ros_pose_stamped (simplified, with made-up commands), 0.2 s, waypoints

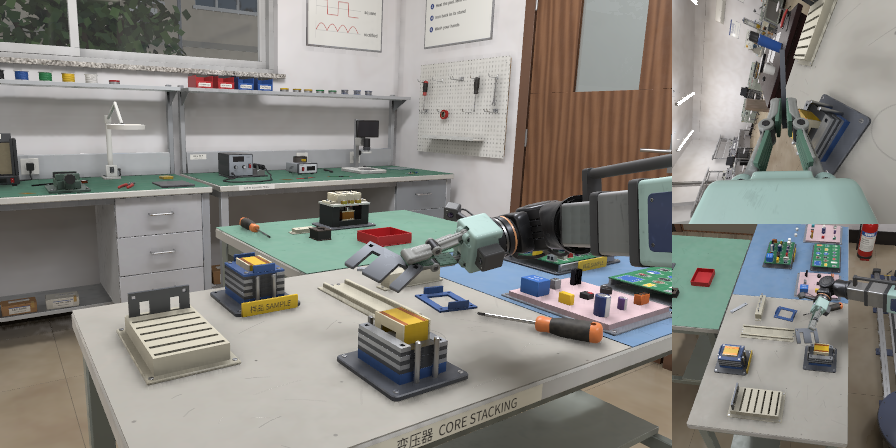R 629 -4 139, 24 95 -18, 35 -26 -90, 6. Base. Camera 25 510 343, 83 -52 -19, -53 -85 2
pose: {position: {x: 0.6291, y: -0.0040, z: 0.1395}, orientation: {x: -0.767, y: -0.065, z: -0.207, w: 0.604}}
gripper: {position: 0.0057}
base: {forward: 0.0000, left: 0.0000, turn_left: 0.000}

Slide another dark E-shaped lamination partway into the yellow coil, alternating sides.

pose: {position: {x: 0.5850, y: -0.0501, z: 0.1175}, orientation: {x: -0.728, y: 0.075, z: -0.195, w: 0.653}}
gripper: {position: 0.0000}
base: {forward: 0.0000, left: -0.0001, turn_left: 0.000}
